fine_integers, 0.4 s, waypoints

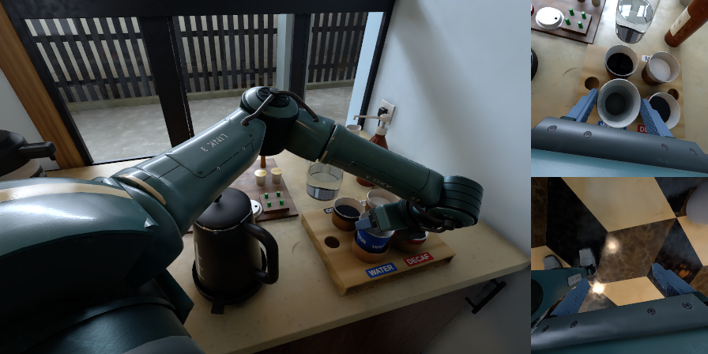R 91 -360 488, 0 -1 -100, 2 -100 1, 110. L 548 151 1002, 33 48 -82, 83 -56 1, 74. Base. Head 44 37. Camera 92 61 1420, 58 56 -60, 69 -72 0
9112,-35963,48773,31273,304,14,11000,54780,15095,100228,-24304,-12972,-7755,7386,0,0,0,7677,6390

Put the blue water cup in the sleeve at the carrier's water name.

9088,-35942,48754,31272,302,20,11000,54783,15045,96509,-24306,-12961,-7768,7182,-1,-15,-5,7671,6390
